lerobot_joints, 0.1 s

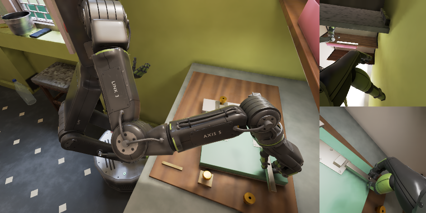R joints -12 48 33 96 33 -75 17, 359 -628 866, -7 -6 -100, 80 -60 -2, 9, tips 15 36 124, 23 60 126, 6 60 125, -10 42 56, -22 42 51. L joints -5 34 -79 71 -133 -101 25, 227 188 798, 62 28 73, -45 89 3, 96, tips 15 12 123, 21 -106 124, 4 -106 125, -13 -107 122, -28 -104 102. Torso joints 432. Base. Camera -2 -711 1344, 24 65 -72, 92 -38 -3
{"right_j1.pos": -11.5, "right_j2.pos": 48.4, "right_j3.pos": 33.3, "right_j4.pos": 96.0, "right_j5.pos": 33.0, "right_j6.pos": -75.0, "right_j7.pos": 17.5, "right_grip.pos": 9, "right_thumb_x.pos": 14.9, "right_thumb_y.pos": 36.1, "right_thumb_z.pos": 124.3, "right_index_x.pos": 23.4, "right_index_y.pos": 59.8, "right_index_z.pos": 125.6, "right_middle_x.pos": 6.1, "right_middle_y.pos": 59.7, "right_middle_z.pos": 125.4, "right_ring_x.pos": -10.4, "right_ring_y.pos": 42.0, "right_ring_z.pos": 56.3, "right_little_x.pos": -21.9, "right_little_y.pos": 42.0, "right_little_z.pos": 51.2, "left_j1.pos": -4.7, "left_j2.pos": 33.6, "left_j3.pos": -79.5, "left_j4.pos": 70.7, "left_j5.pos": -132.8, "left_j6.pos": -100.8, "left_j7.pos": 24.7, "left_grip.pos": 100, "left_thumb_x.pos": 15.0, "left_thumb_y.pos": 12.1, "left_thumb_z.pos": 123.1, "left_index_x.pos": 21.1, "left_index_y.pos": -105.7, "left_index_z.pos": 124.2, "left_middle_x.pos": 4.0, "left_middle_y.pos": -106.3, "left_middle_z.pos": 125.3, "left_ring_x.pos": -12.5, "left_ring_y.pos": -106.9, "left_ring_z.pos": 121.6, "left_little_x.pos": -28.1, "left_little_y.pos": -104.4, "left_little_z.pos": 102.2, "t1.pos": 432.0, "forward.pos": 0.0, "left.pos": 0.0, "turn_left.pos": 0.0}

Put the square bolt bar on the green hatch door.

{"right_j1.pos": -12.7, "right_j2.pos": 46.9, "right_j3.pos": 33.0, "right_j4.pos": 97.9, "right_j5.pos": 29.9, "right_j6.pos": -73.2, "right_j7.pos": 18.6, "right_grip.pos": 0, "right_thumb_x.pos": 17.0, "right_thumb_y.pos": 56.1, "right_thumb_z.pos": 116.3, "right_index_x.pos": 21.7, "right_index_y.pos": 48.9, "right_index_z.pos": 121.6, "right_middle_x.pos": 5.6, "right_middle_y.pos": 50.6, "right_middle_z.pos": 121.4, "right_ring_x.pos": -10.1, "right_ring_y.pos": 41.8, "right_ring_z.pos": 56.5, "right_little_x.pos": -21.4, "right_little_y.pos": 41.5, "right_little_z.pos": 51.4, "left_j1.pos": -4.7, "left_j2.pos": 33.6, "left_j3.pos": -79.5, "left_j4.pos": 70.7, "left_j5.pos": -132.8, "left_j6.pos": -100.8, "left_j7.pos": 24.7, "left_grip.pos": 100, "left_thumb_x.pos": 15.0, "left_thumb_y.pos": 12.1, "left_thumb_z.pos": 123.1, "left_index_x.pos": 21.1, "left_index_y.pos": -105.7, "left_index_z.pos": 124.2, "left_middle_x.pos": 4.0, "left_middle_y.pos": -106.3, "left_middle_z.pos": 125.3, "left_ring_x.pos": -12.5, "left_ring_y.pos": -106.9, "left_ring_z.pos": 121.6, "left_little_x.pos": -28.1, "left_little_y.pos": -104.4, "left_little_z.pos": 102.2, "t1.pos": 432.0, "forward.pos": 0.0, "left.pos": 0.0, "turn_left.pos": 0.0}
